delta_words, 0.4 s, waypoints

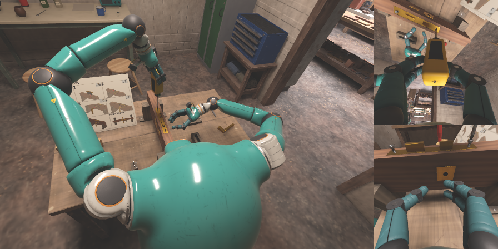R 9 714 628, -85 43 -30, -33 1 94, 30, tips 0 -24 145, 12 23 147, -12 23 146. L -81 466 669, 27 94 23, -65 0 76, 36, tips 0 26 145, 12 -27 146, -12 -27 146. Base. Camera 856, 8 75 66, 99 -11 0

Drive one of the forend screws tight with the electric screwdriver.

R right 1 up 1 away 1 tipaway 0 close 1t500500500i500500500m500499500 L down 6 tipnear 1 cw 1 tipleft 1 close 14t500477491i500519494m500519494 B500500500
